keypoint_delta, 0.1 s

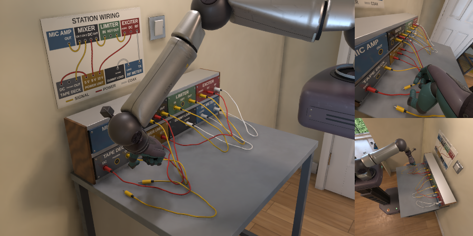R -122 497 795, -30 92 27, 68 1 73, 6, tips 17 32 107, 18 62 108, 6 43 74, -10 40 66, -21 39 60. Base. Camera 594, -1 41 91, 100 3 0

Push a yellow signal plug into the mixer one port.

R488549451492496505499495511t500500500i500500500m500500500r500500500l500500500 B500500500
